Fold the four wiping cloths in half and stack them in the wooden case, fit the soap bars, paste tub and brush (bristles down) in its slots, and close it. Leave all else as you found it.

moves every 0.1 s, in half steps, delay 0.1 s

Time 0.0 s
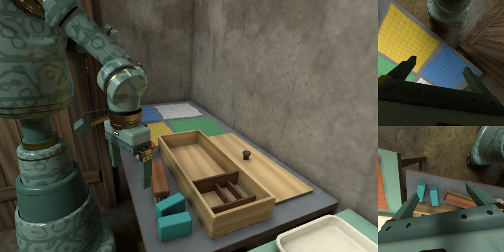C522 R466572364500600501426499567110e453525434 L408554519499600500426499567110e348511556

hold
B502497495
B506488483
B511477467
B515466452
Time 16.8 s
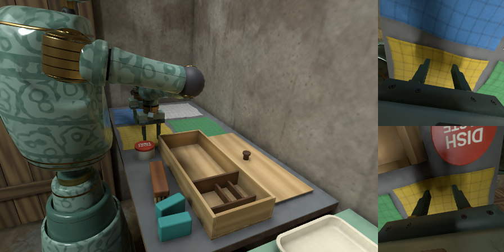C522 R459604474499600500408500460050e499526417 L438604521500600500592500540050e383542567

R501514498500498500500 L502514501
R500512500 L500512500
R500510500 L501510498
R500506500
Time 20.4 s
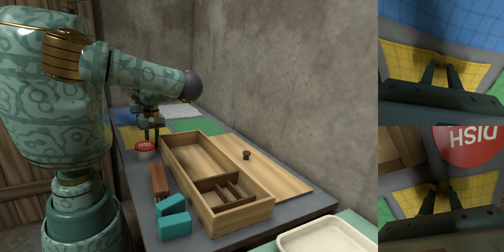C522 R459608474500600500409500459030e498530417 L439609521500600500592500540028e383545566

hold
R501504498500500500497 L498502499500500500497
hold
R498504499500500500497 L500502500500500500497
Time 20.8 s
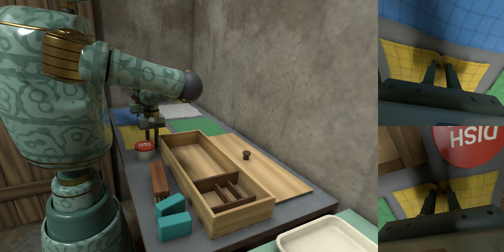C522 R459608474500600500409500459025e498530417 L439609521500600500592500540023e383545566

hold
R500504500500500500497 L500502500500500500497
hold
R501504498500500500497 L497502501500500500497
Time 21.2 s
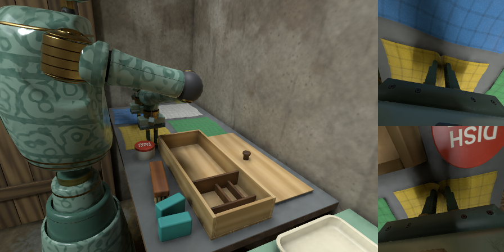C522 R459608474500600500409500459020e498530417 L439609521500600500592500540018e383545566

hold
R500504500500500500497 L500502500500500500497
hold
R499504497500500500497 L500502500500500500497
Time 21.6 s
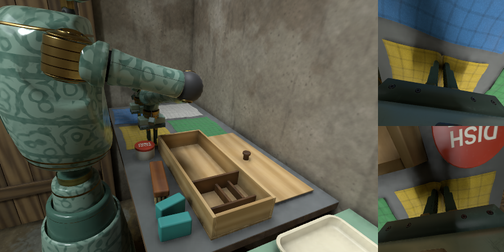C522 R459608474500600500409500459015e498530417 L439609521500600500592500540012e382545566

hold
R501504498500500500497 L500502500500500500497
hold
R500504500500500500497
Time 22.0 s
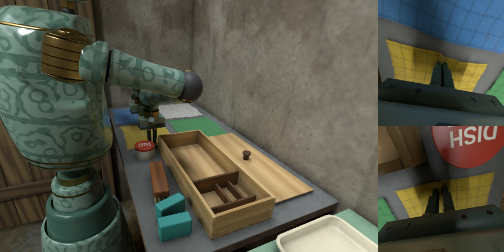C522 R459608474500600500409500459011e498530417 L439609521500600500592500540003e382545566

hold
R501504498500500500497
hold
hold
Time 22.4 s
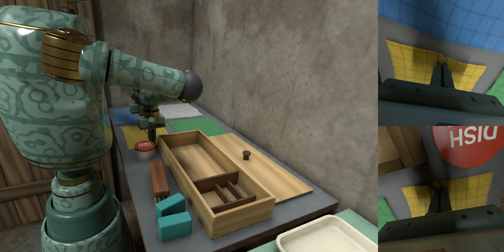C522 R459608474500600501409500459002e498530417 L439609521500600500592500540003e382545566

hold
hold
R501504498500500500508
hold
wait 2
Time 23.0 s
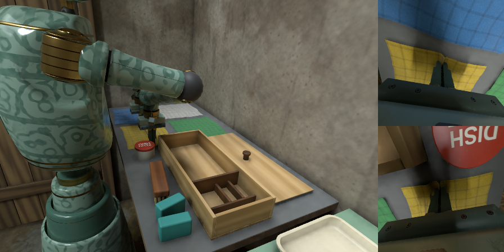C522 R459608474500600501409500459003e498530417 L439609521500600500592500540003e383545566

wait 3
R501496498 L500494500
R501486498 L500484500
R500478500 L500476500
R498472499 L497472501
R498468499 L497468501
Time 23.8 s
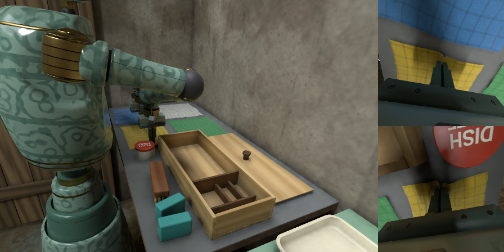C522 R459606474500600501409500459003e499528417 L439607521500600500592500540003e383543566

R500466500 L500466500
R500464500 L500464500
R500462500 L498462499
R500458500 L498460499
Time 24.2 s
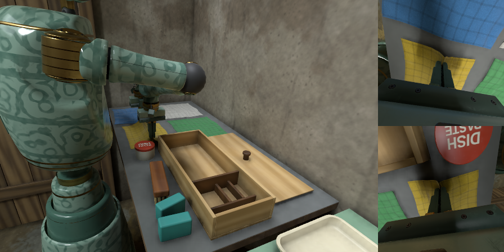C522 R459599474500600501409500459003e500523417 L439600521500600500592500540003e383540568

R500458500 L500460500
R500458500 L499460502
R500458500 L500458500
R500456500 L500456500
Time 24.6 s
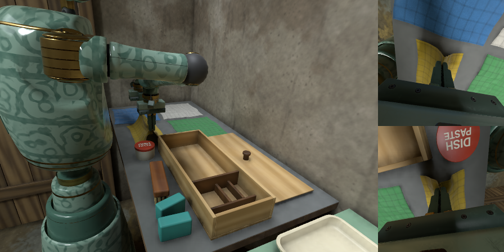C522 R459590474500600501409500459003e501516417 L439591521500600500592500540003e385536569

R500458500 L500458500499500502500
R502458501 L500458500
R504458500 L504460500
R509460501 L508460502
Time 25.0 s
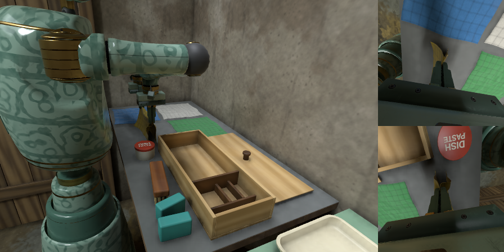C522 R460581474500600501409500459003e502509417 L439582522500600500592500540003e386531571

R512462503 L512462503
R519462504 L517462503
R520464505 L519464504
R523464504 L520466505
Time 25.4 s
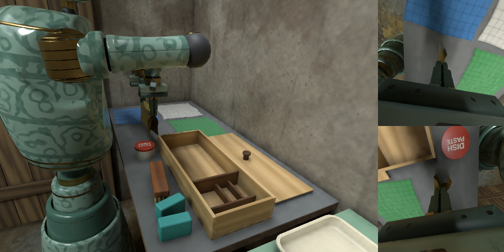C522 R462573475500600500409500459003e502503415 L442574522500600499592500540003e390527572

R523468504 L522468506
R523470504e502492492 L523470504
R523472504e503494490 L523472504
R523476504e502486489 L520476505
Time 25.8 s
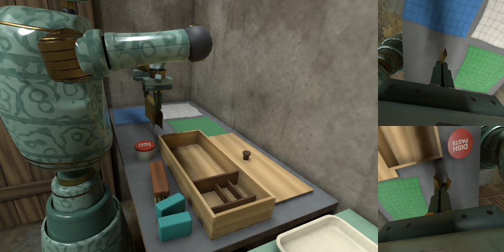C522 R467566476500600500409500459003e503499413 L446568523500600499592501540003e394523572

R520476505e500482493 L520476505
R517480503e500492496 L517480503
R515484502e501492494 L514484504
R509490501e500494496 L510490503
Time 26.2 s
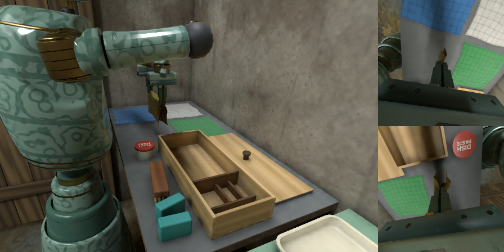C522 R471561477500600500409500459003e503497411 L451563524500600499592501540003e398521572

hold
hold
L498500499
hold
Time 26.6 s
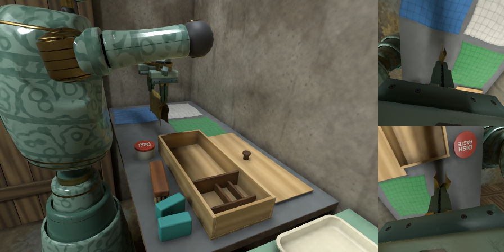C522 R472560477500600500409500459003e503496411 L452562525500600499592501540003e399520571

R500500500
hold
hold
hold
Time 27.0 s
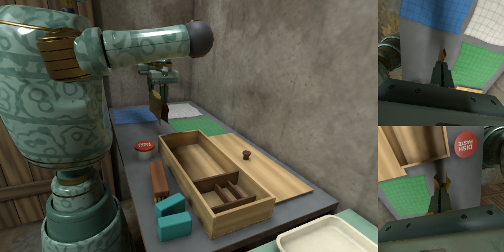C522 R473560477500600500409500459003e503496411 L452562525500600499592501540003e399520571

hold
hold
hold
hold
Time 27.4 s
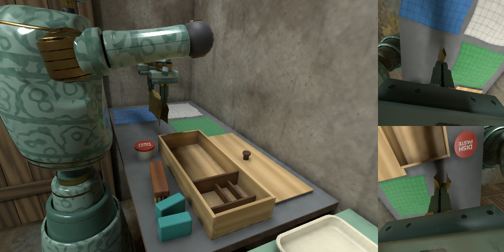C522 R473560477500600500409500459003e503496411 L452562525500600499592501540003e399520571

hold
hold
hold
R504498493 L504498493
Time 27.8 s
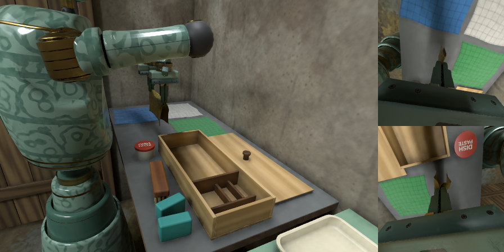C522 R473560477500600500409500459003e503496411 L452562525500600499592501540003e399520571

R510496487 L510496487
R513496482 L512496484
R514496480 L513496482
R514494480 L514494480
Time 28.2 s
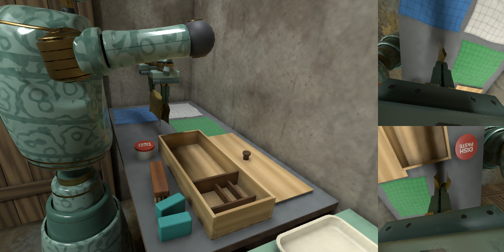C522 R474560475500600500409500459003e504496409 L454561523500600499592501540003e401520571

R515494479 L514492480
R516494477 L516494477e532504489
R517494475 L517494475
R518494473 L517496475
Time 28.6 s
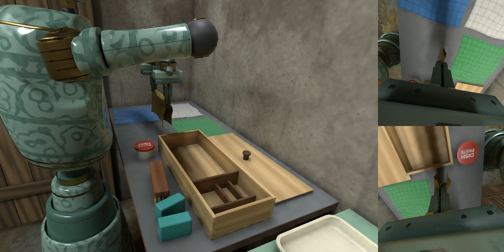C522 R478559471500600501409500459003e505496403 L457560518500600499592500540003e407520569

R518494473 L518494473
R517498471 L517498471
R518498469 L519498472
R519500467 L520498470
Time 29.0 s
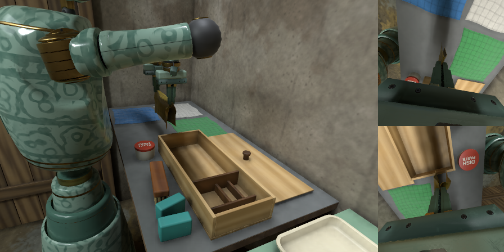C522 R481558466500600500409500459003e506495397 L461560513500600500592500540003e414519566

R519500467 L519498467
R518500464 L518500464
R519498463 L518498464
R519498463 L518498464
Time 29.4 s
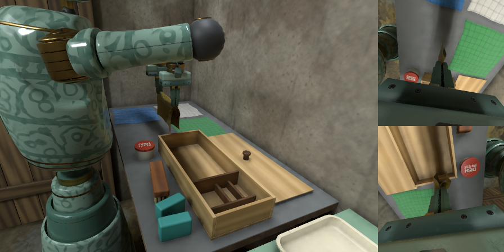C522 R486558459500600501409500459003e507496389 L465560506500600499592501540003e422519562

R519500460 L518498462e537504473
R517500459 L519500460
R518500457 L519500460
R518498457 L517498459
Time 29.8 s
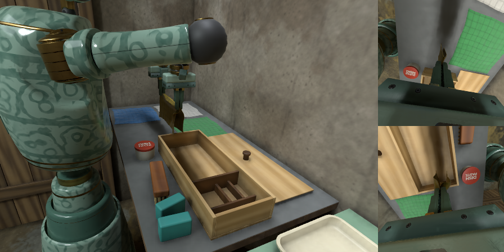C522 R490558451500600501409500459003e507497379 L469560498500600499592501540003e429519556

R518500457 L515498458
R516500456 L516500456
R516500456 L516500456
R517498454 L516498456
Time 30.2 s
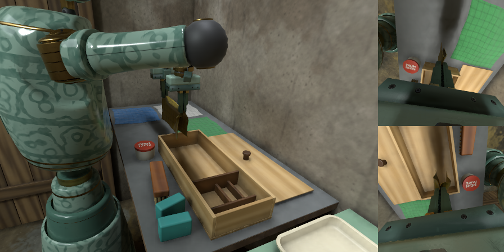C522 R494558442500600501409500459003e506498370 L473559489500600500592500540003e437518550

R516498456 L516498456e529502462
R515498455 L516500456e528506461
R515500455 L515500455500500500500
R515500455 L514500457
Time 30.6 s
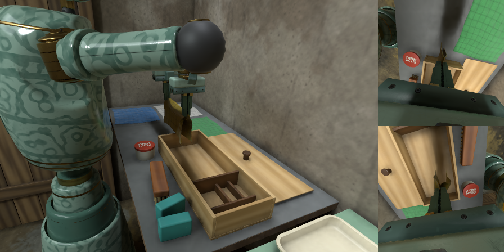C522 R497558433500600501409500459003e503499360 L477559480500600500592500540003e443517542

R516500456 L514498457
R514498457 L514498457
R513498459 L513498459
R513498459 L513498461
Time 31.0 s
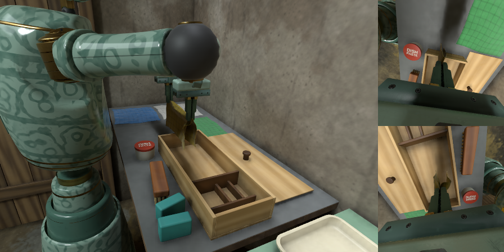C522 R501558424500600501409500459003e499500350 L480560471499600500592501540003e448516534

R514500460 L513500461e518504462
R514502460 L514502460e517510459
R515506458 L514504460
R514510457 L514510460
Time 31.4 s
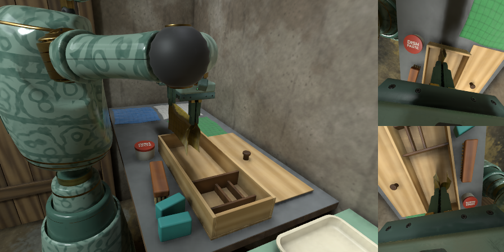C522 R504558415500600501409500459003e494502342 L483560462500600500592501540003e452517526

R513516459 L513516459
R509520464 L509520464
R506522469 L507522472
R500524479 L501524482
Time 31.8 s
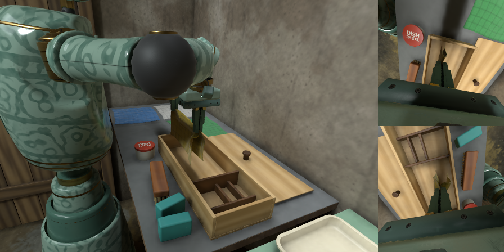C522 R507561407500600501409500459003e489504336 L486563454500600500592501540003e455519518

R497526489 L494526490
R493530496 L493530496
R492532498 L494534499
R492532498 L493534500
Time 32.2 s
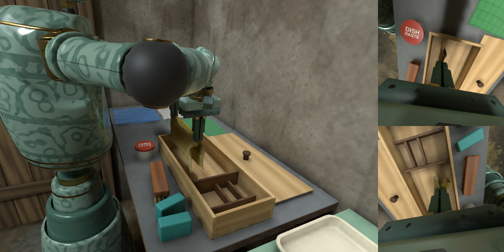C522 R507567404500600500409500459003e487507333 L486568451500600500592500540003e455523515

R492530498 L493530500
R490526497 L492526498e494528499
R491524495 L489524496
R490520494 L489522496
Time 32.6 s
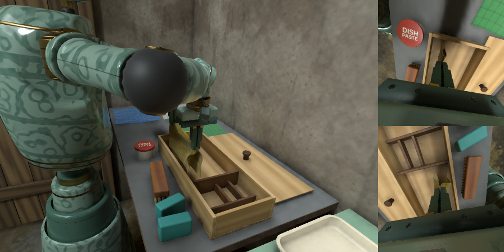C522 R505574403500600501409500459003e487509333 L485575451500600500592500540003e453528515

R489518496 L489518496
R489518496 L489518496
R489516496 L489516496
R493508496
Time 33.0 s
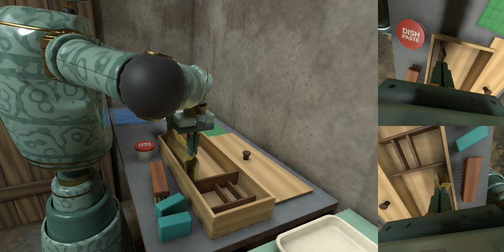C522 R503578403500600501409500459003e486511332 L482580450500600500592500540003e452532515

hold
hold
L499500502
hold
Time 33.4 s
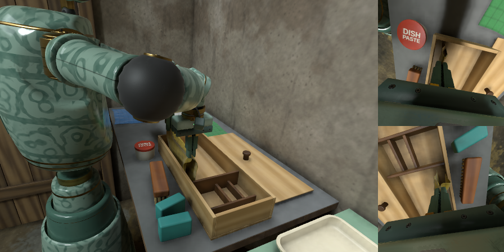C522 R502579402500600501409500459003e486511332 L482581449500600500592500540003e452533515

hold
R500500500498500499500
hold
hold
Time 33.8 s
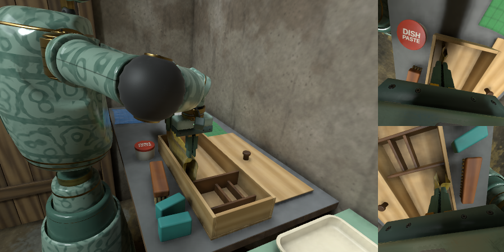C522 R502580402500600500409500459003e486511332 L482581449500600500592500540003e452533515

R498498499
R500500500 L500500500
R504506500 L502506501
R506510501 L505510503
R508512502 L509512505
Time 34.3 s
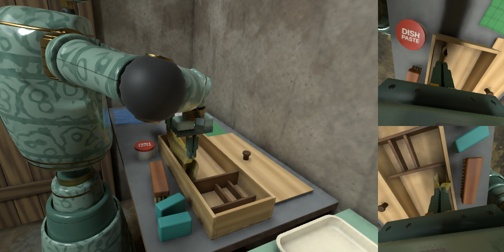C522 R503580402500600500409500459003e486511332 L482582450500600500592500540003e452533515

R510514503 L510512506
R513514505 L512514507
R515514506 L514514508
R517512507 L518514508
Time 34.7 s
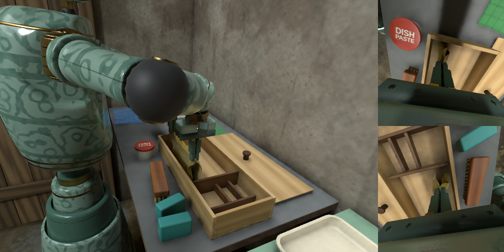C522 R505583403500600500409500459003e488513334 L484585451500600500592501540003e451535515

R518512508 L520512509
R521512508 L520512509
R523514509 L522514510
R523516509 L522516510
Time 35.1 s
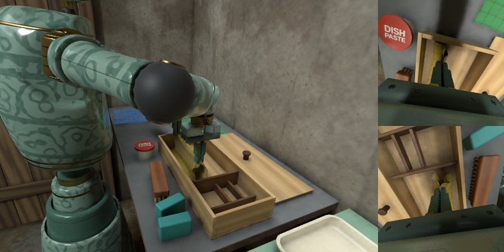C522 R509586405500600500409500459003e490514336 L489588453500600500592501540003e451537514

R523516509 L522516510
R523516509 L522516510
R520518509 L522516510
R521520508 L522518510
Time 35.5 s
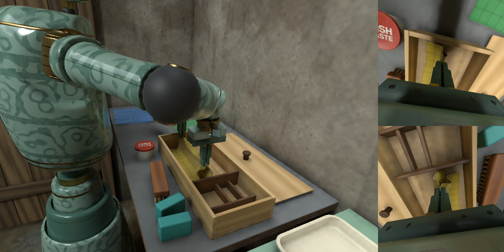C522 R514590407500600500409500459003e492515340 L493591455499600500592501540003e450539513

R521520508 L520520509
R519518507 L518520508
R517518507 L518520508
R517520507 L518520508
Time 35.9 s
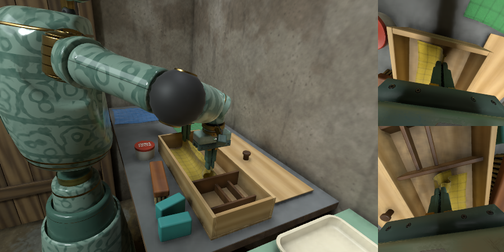C522 R518594409500600500409500459003e494518343 L498596456499600500592501540003e450541511

R518520506 L517520507
R515520506 L515520506
R513518505 L512518507
R513518505 L512516507
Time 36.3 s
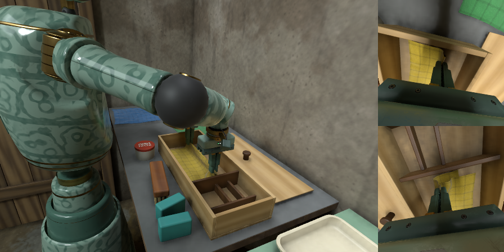C522 R522599411500600500409500459003e496520346 L501600458499600500592501540003e450542508

R511516504 L512516507
R510516503 L511516504
R510514503 L510514503
R508512502 L507512504
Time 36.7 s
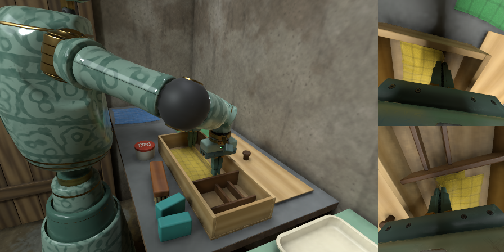C522 R524602412500600500409500459003e497522348 L504604459499600500592501540003e449543506

R506508501 L505508503
hold
hold
hold
R502500501 L502502504
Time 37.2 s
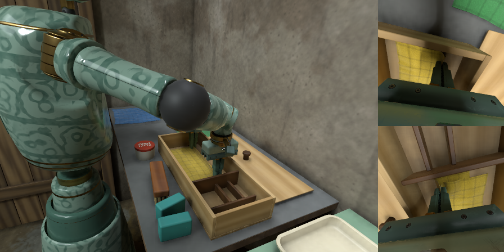C522 R525604412500600500409500459003e497523350 L505605459499600500592501540003e449543505

R506502501 L505502503
R510502503 L509502505
R511502504 L511500504
R511500504 L510500506
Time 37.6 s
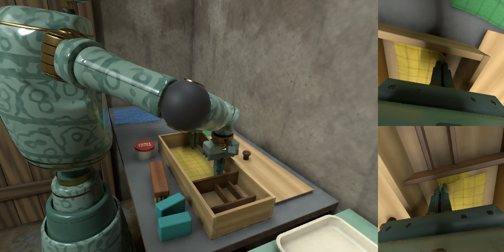C522 R527604413500600500409500459003e498523351 L506606460499600500592501540003e450543505

R508500502 L507500504
R503500502 L503500502
hold
hold
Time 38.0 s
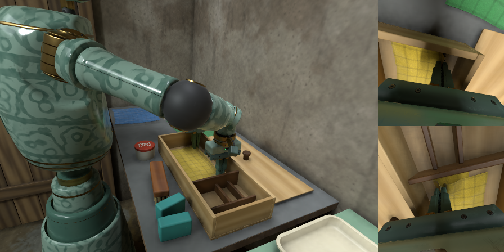C522 R528604414500600500409500459003e498523352 L508606461499600500592501540003e450543503

hold
R501492498 L501492503
R503484499 L501484503
R502478501 L502476501
R502474501 L502474501
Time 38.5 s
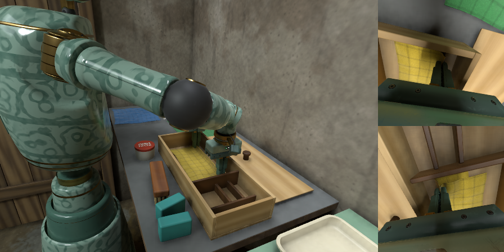C522 R529603414500600501409500459003e498523352 L508604461499600500592501540003e450542504

R502468501 L502470501
R503466502 L502466501
R503466502 L502464501
R503464502 L502464504
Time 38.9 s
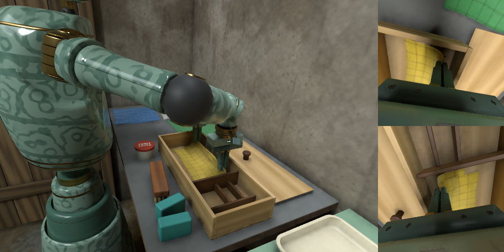C522 R529597414500600500409500459003e498520351 L508598461499600500592501540003e451539505

R502464501e503478499 L501464503
R503462502 L502462501
R503462499 L503460502
R503462499 L502462501
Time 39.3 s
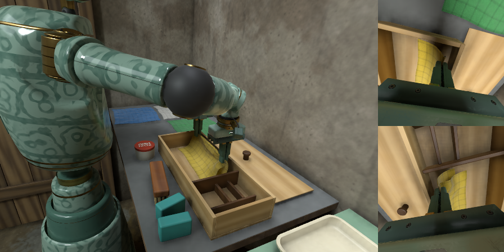C522 R530589414500600500409500459003e499516350 L509591462500600500592500540003e453536506

R502464501 L502464501
R503466502 L501466503
R503468502 L501470503
R502472501 L501472503
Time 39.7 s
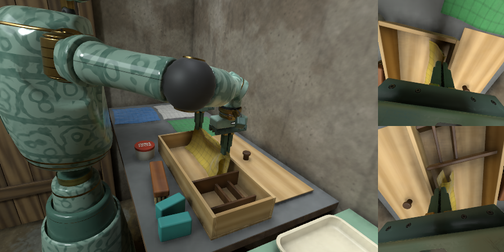C522 R531582415500600500409500459003e499513350 L510583462500600500592501540003e454532507

R500476500 L500476500
R500482500 L500480500
R500488500 L500488500
hold
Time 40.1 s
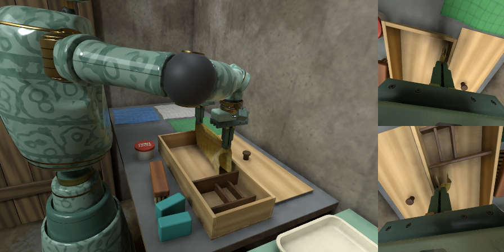C522 R531577415500600500409500459003e499511350 L510578462500600500592501540003e455529508

hold
hold
hold
hold
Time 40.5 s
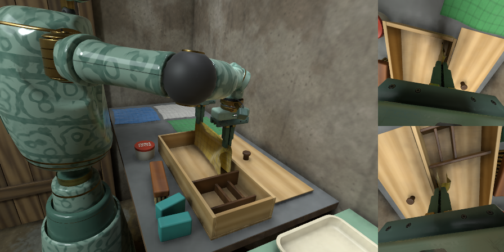C522 R531576415500600500409500459003e499511350 L511578462499600500592501540003e455528507

hold
R498504499 L497504501
R498510499 L497510501
R497514498 L496516500
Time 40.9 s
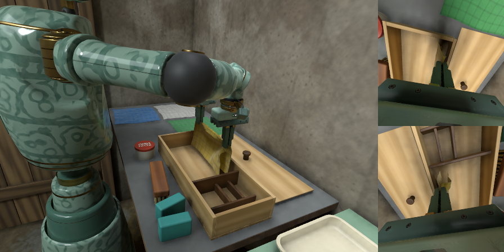C522 R531577415500600500409500459003e499511350 L510578462499600500592501540003e455529507

R497516498 L496516500
R495516497 L494516499
R491516495 L492514498
R487514495 L489514496
